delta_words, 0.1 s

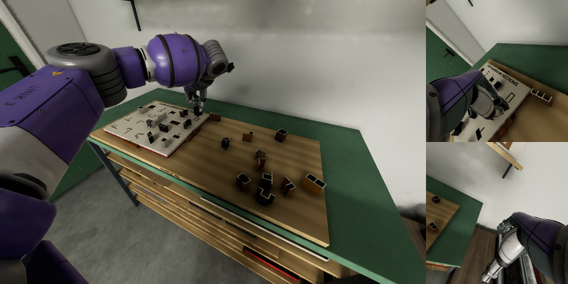R 422 27 -7, 0 100 0, 67 0 74, 96, tips 15 -12 123, 21 106 124, 4 106 125, -13 107 122. L -62 274 548, 0 100 0, 71 0 -71, 5, tips 15 -32 125, 16 -61 126, 7 -44 67, -10 -41 59. Base. Head 27 40. Camera 392, 0 64 77, 100 0 0

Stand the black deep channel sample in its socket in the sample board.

R right 0 tipaway 0 L left 11 down 7 away 31 tipaway 1 ccw 14 close 5t500492498i501508498m500500500r500500501 B500500500 E500500
